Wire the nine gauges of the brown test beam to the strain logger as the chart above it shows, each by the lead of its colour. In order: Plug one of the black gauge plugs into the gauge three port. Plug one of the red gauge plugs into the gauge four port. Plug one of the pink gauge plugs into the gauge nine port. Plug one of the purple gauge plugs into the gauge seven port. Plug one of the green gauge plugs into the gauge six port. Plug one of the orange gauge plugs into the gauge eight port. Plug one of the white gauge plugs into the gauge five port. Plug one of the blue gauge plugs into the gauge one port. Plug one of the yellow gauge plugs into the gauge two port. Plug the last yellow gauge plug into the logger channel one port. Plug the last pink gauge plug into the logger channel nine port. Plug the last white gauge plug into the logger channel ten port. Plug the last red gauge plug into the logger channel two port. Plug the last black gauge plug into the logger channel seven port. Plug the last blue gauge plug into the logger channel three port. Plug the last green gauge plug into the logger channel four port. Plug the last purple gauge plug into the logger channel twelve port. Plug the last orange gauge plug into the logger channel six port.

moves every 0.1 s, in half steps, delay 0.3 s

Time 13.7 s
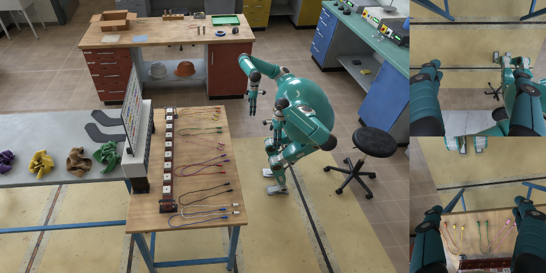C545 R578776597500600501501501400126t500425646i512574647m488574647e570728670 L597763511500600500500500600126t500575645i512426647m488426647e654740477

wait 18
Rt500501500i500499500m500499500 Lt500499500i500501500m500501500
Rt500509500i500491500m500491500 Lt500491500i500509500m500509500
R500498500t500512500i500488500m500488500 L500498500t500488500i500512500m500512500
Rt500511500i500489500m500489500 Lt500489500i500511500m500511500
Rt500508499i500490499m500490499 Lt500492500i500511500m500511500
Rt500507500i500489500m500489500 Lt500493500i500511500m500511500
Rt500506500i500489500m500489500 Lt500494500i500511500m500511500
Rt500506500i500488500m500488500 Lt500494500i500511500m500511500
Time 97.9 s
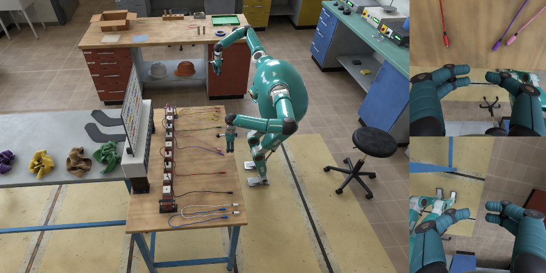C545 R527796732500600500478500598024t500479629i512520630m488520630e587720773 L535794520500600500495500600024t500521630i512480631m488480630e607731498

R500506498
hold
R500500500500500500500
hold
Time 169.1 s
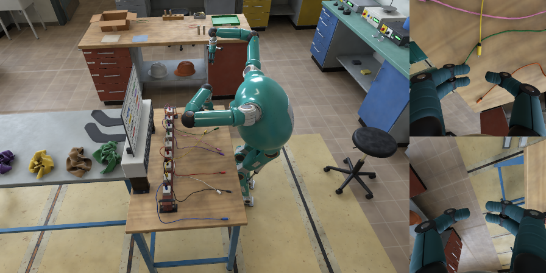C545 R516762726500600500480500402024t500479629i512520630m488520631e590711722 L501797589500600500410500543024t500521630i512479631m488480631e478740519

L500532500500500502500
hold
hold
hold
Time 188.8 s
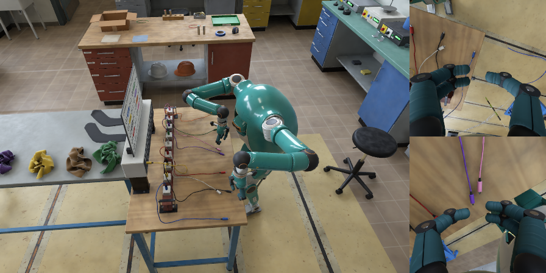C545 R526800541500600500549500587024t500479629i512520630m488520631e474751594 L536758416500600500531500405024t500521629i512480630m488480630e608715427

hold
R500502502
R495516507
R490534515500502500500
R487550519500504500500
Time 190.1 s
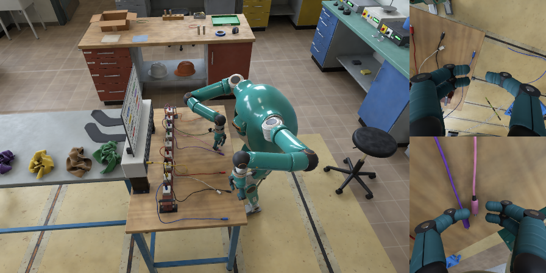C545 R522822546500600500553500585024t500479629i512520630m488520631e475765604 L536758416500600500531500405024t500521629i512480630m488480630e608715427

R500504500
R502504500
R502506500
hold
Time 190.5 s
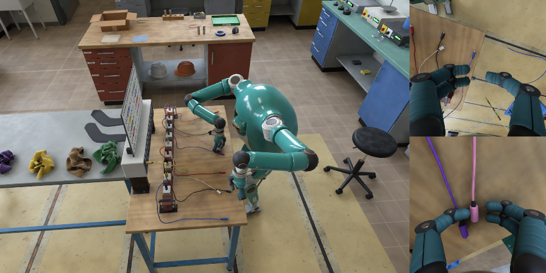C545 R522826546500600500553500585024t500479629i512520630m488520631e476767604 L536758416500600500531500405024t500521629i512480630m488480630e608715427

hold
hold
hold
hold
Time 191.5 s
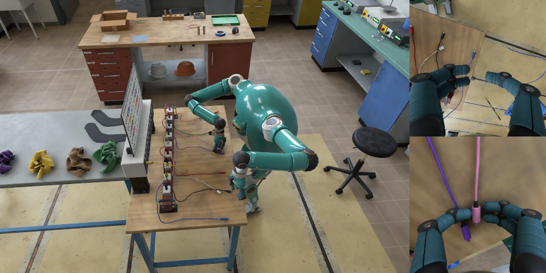C545 R523826546500600500553500585016t500483629i512516630m488516630e476767604 L536758416500600500531500405024t500521629i512480630m488480630e608715427

Rt500501500i500496500m500495500
Rt500503498i500498499m500497499
Rt500511493i500491495m500491495
Rt500519487i500486491m500486491
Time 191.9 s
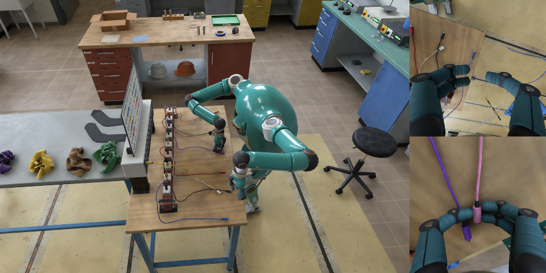C545 R523826546500600500553500585011t500484630i512513630m488512631e476767604 L536758416500600500531500405024t500521629i512480630m488480630e608715427

Rt500520487i500484491m500484491
hold
Rt500517489i500485492m500485492
Rt500514492i500488494m500488494
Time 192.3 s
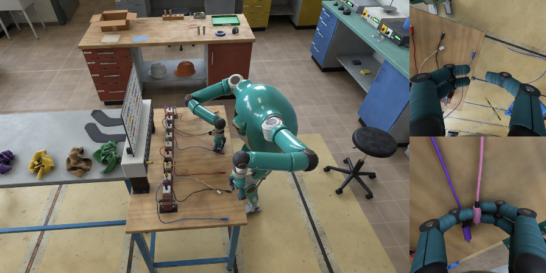C545 R523826546500600500553500585007t500487628i512512629m488510630e476767604 L536758416500600500531500405024t500521629i512480630m488480630e608715427

Rt500513492
Ri500488494
hold
hold
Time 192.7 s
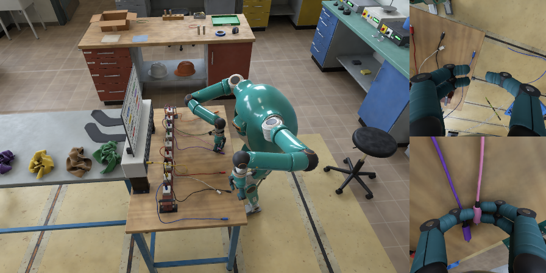C545 R523826546500600500553500585007t500487629i512512630m488510630e476767604 L536758416500600500531500405024t500521629i512480630m488480630e608715427

R498478500
R498448500500502500500
R492414501500508500500
R484392502500518500500
R475386503500536500500t500515491i500487493m500487493
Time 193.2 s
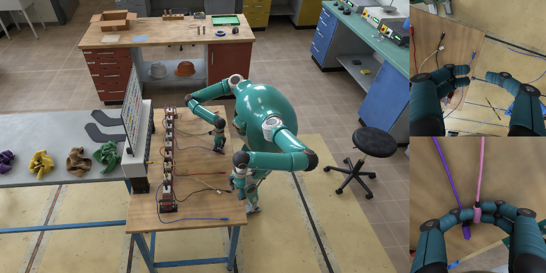C545 R522823546500600500554500584007t500487629i512512630m488510630e475764604 L536758416500600500531500405024t500521629i512480630m488480630e608715427

R471394504500552498500t500517489i500486492m500486492
R465406503500562498500t500518488i500484491m500484491e491424519
R461418503502562498500t500519487m500484490e493414525
R459426505500562500500t500518488m500485491e498428528
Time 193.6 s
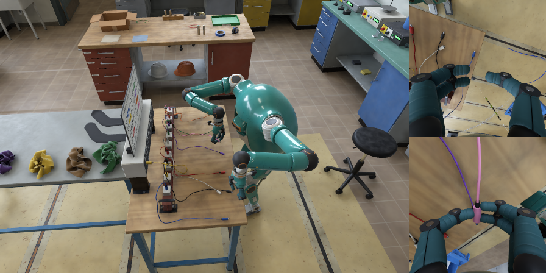C545 R518800546499600499570501572007t500487629i512512630m488510630e472749605 L536758416500600500531500405024t500521629i512480630m488480630e608715427

R457436504500562500500t500514491i500487493m500487493e500450528
R451444506500562498500i500488494m500488494e502462531
R447450507500562498500e504466531
R441454506500562500500
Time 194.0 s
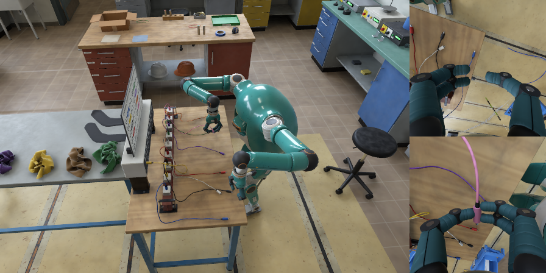C545 R510782547499600499595501531007t500487629i512511630m488510630e471734611 L536758416500600500531500405024t500521629i512480630m488480630e608715427

R436460508500560500500
R428464509500560500500
R424468508500560500500e506474527
R416474509500562500500e510460528
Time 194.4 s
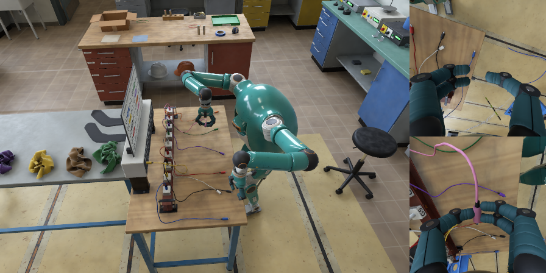C545 R497771549500600500599500484007t500487629i512512630m488510631e472727618 L536758416500600500531500405024t500521629i512480630m488480630e608715427

R408476512500562500500e511464526
R397480515500562502500
R387486513500560502500t500515490i500486492m500486492
R381496514500560500500i500487493m500487493
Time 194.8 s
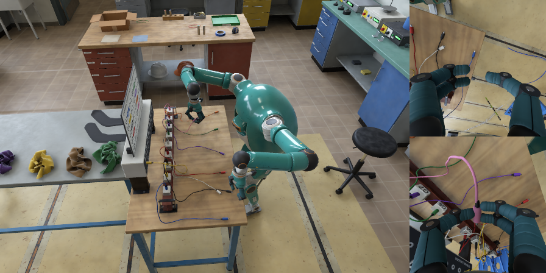C545 R479765551501600500580499440007t500487629i512512630m488510631e474721624 L536758416500600500531500405024t500521629i512480630m488480630e608715427

R379502514500560500500t500516489i500485491m500486491
R379514514502558502500t500518487i500484490m500484490
R385528513502552502500t500519487i500483490e494508467
R402544509500530502500
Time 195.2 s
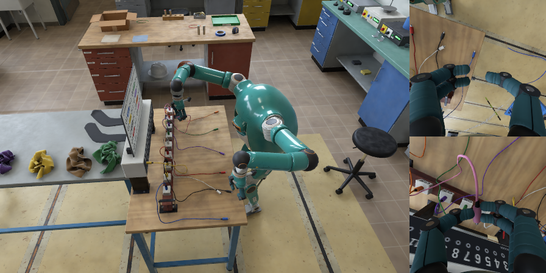C545 R454762554501600500544499410007t500487629i512512630m488510631e474721623 L536758416500600500531500405024t500521629i512480630m488480630e608715427

R419554505500510502500
R443556501
R466548497
R486530498t500517488i500485491m500485491
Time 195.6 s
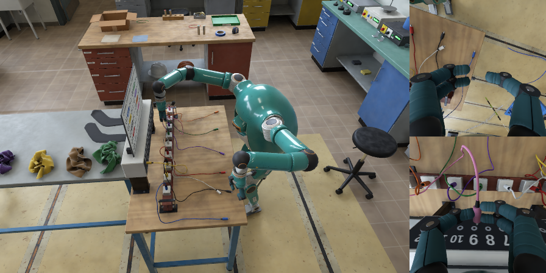C545 R431769556501600500514500401006t500487629i512511630m488510630e472725615 L536758416500600500531500405024t500521629i512480630m488480630e608715427

Rt500514491i500487493m500487493
R500500500i500488493m500488493
hold
Rt500514491
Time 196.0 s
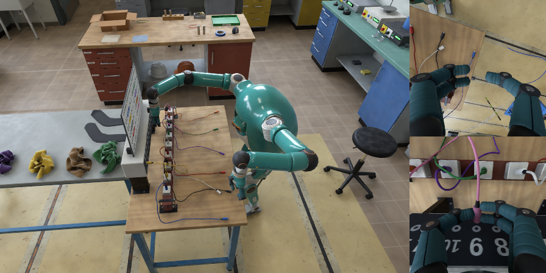C545 R424777556500600500515500401007t500487629i512511630m488510630e472728613 L536758416500600500531500405024t500521629i512480630m488480630e608715427

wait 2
R498502500
R494506499
R492508501500500502500
R492506501
R490504501
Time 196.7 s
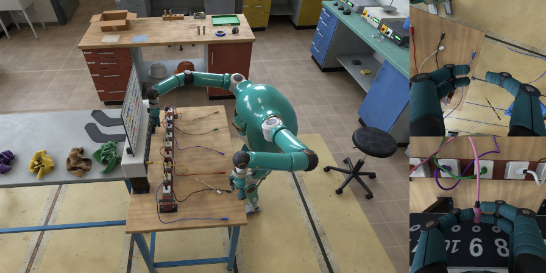C545 R424777556500600500515500401007t500487629i512511630m488510630e472729613 L536758416500600500531500405024t500521629i512480630m488480630e608715427

R488502498
R488500498
R488500498
R490500501
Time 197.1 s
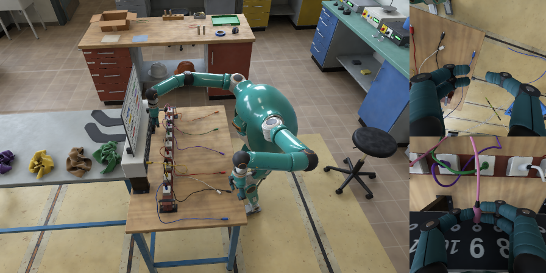C545 R422779557499600500515500401007t500487629i512511630m488510630e471729612 L536758416500600500531500405024t500521629i512480630m488480630e608715427

R490500503t500515490i500487493
R490500501t500516489i500486492m500486492
Rt500518487i500484490m500484490
Rt500519486i500483490
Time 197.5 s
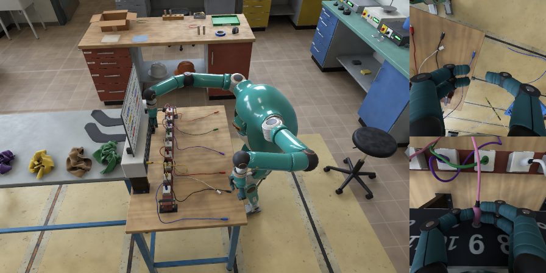C545 R420778556499600500515500401007t500487629i512511630m488510630e472729609 L536758416500600500531500405024t500521629i512480630m488480630e608715427

hold
hold
R492500503500500498500
R488500502501498494500
R488500502501498494500
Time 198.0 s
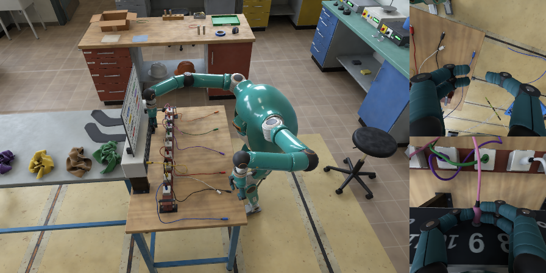C545 R419778556499600500515500401006t500487629i512511630m488510630e472729609 L536758416500600500531500405024t500521629i512480630m488480630e608715427

R488500502
R486500502500498500500
R485502504
R488502502500498500500
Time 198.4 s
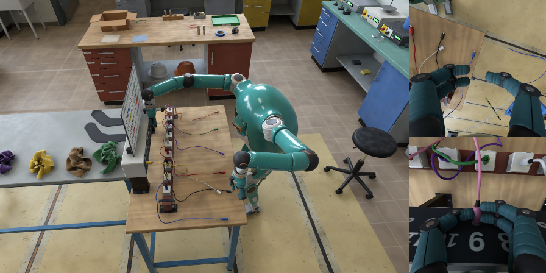C545 R419778556503600500517500401006t500487629i512511630m488510630e472729606 L536758416500600500531500405024t500521629i512480630m488480630e608715427

R490502503500498500500
R487502504500498500500
R485502504
hold
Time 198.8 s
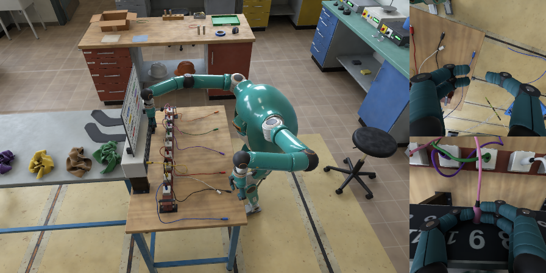C545 R418778556503600500519500402006t500487629i512512630m488510630e472729605 L536758416500600500531500405024t500521629i512480630m488480630e608715427

R485502504
R483502504
hold
hold
hold
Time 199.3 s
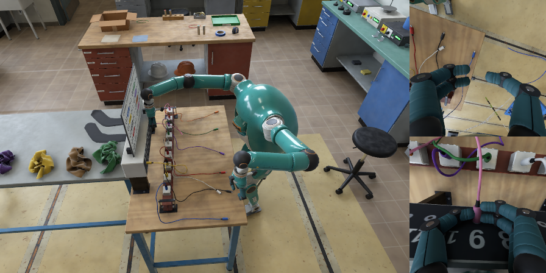C545 R418778556503600500519500402006t500487629i512512630m488510630e472729604 L537758416500600500531500405024t500521629i512480630m488480630e608715427

R498502500t500510494i500491496m500491496
R500502502t500500501i500499500m500499500
Rt500499500i500501500m500501500
R498500502t500497500i500502500m500503500
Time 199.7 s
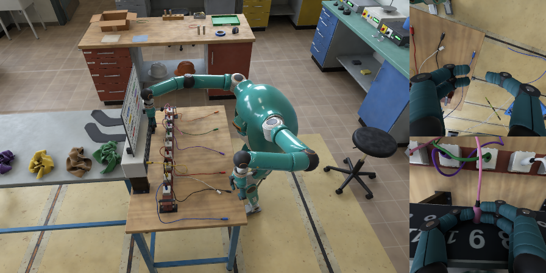C545 R418778556502600500519500402007t500487629i512511630m488510630e472729606 L536758416500600500531500405024t500521629i512480630m488480630e608715427

Rt500497499i500503499m500503499
Rt500493499i500507499m500508499
Rt500493500i500507500m500509500
Rt500493501i500505500m500509500
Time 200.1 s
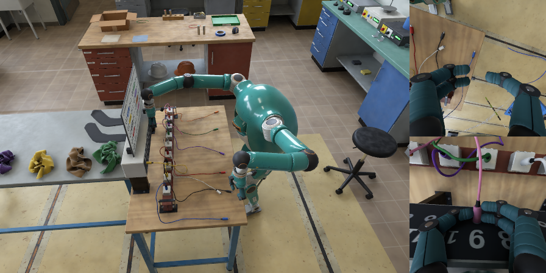C545 R418778556502600500519500402012t500484629i512514631m488513631e472729605 L536758416500600500531500405024t500521629i512480630m488480630e608715427

Rt500495501m500506501
R500496502i500500501m500501500
R504474501m500498500
R513444496500498500500i500499500
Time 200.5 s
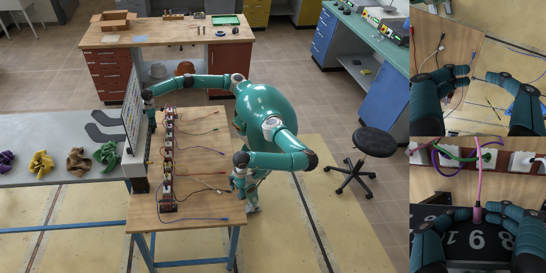C545 R418778556502600500519500402027t500477629i512521630m488522630e472729605 L536758416500600500531500405024t500521629i512480630m488480630e608715427

R533424482500494500500t500501500
R554418471500488500500t500503500
R576434458500470500500
R590458447500452500500t500503500e505474505
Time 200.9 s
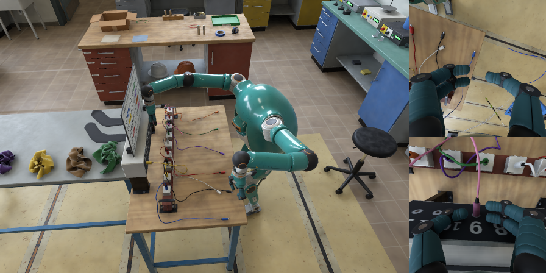C545 R421768555502600500521500402028t500475630i512520631m488521630e473724606 L536758416500600500531500405024t500521629i512480630m488480630e608715427

R596480442500444500500
R597494440500442500500t500501500e505484493
R593504442500442500500e506488489
R588508445498440500500e504490482
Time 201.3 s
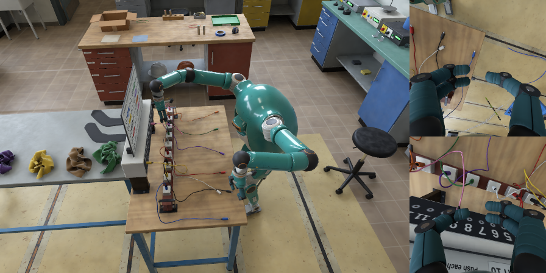C545 R440757544501600501550500414024t500479630i512520630m488520630e474719607 L536758416500600500531500405024t500521629i512480630m488480630e608715427

R581512450500440498500e503502476
R575512453500442500500e502508470
R571518455498442500500e502510472
R568518457498442500500
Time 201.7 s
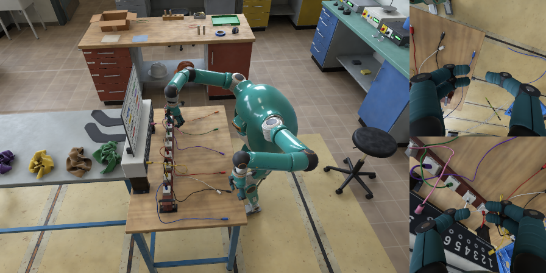C545 R460759532500600501584500445024t500479630i512520630m488520630e475717602 L536758416500600500531500405024t500521629i512480630m488480630e608715427

R566520460500442498500
R564522460500442498500
R562526462500440500500
R557530463500442500500
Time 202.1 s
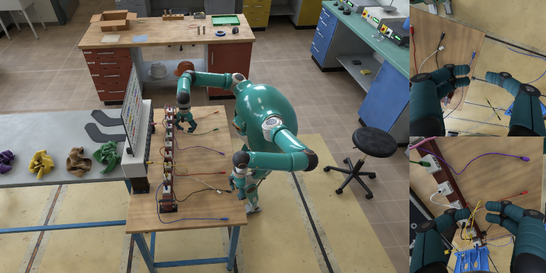C545 R473762523500600500598500481024t500479630i512520630m488520630e475718597 L536758416500600500531500405024t500521629i512480630m488480630e608715427

R557532465500442500500
R553532469500442500500e508516469
R544532474500446500500e508514473
R535532478500454500500e507516475
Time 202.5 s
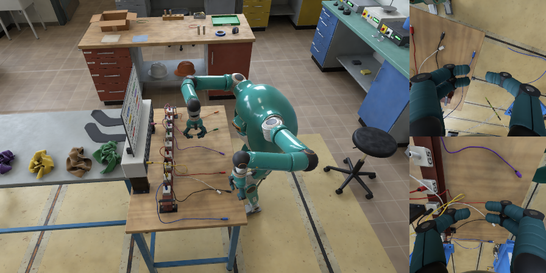C545 R487768515500600501596500527024t500479630i512520630m488520630e476722588 L536758416500600500531500405024t500521629i512480630m488480630e608715427

R526534483498468500500
R518534488498484500500
R509522495500494500500
R502506498
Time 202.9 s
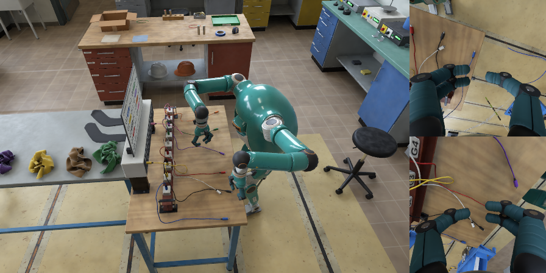C545 R497776509500600500578500563024t500479630i512520630m488520630e478727581 L536757416500600500531500405024t500521629i512480630m488480630e608715427

hold
hold
hold
B500502502
B501507508
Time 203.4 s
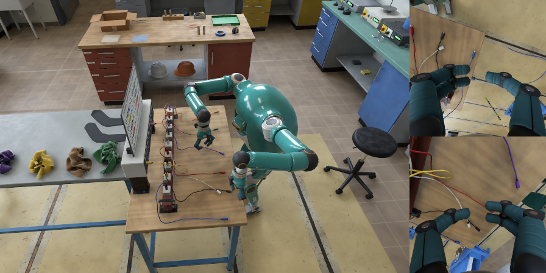C545 R498779508500600500576500565024t500479630i512520630m488520630e479729580 L536758416500600500531500405024t500521629i512480630m488480630e608715427

B503514517
B504521526
B505527533
B505530537
B505532539
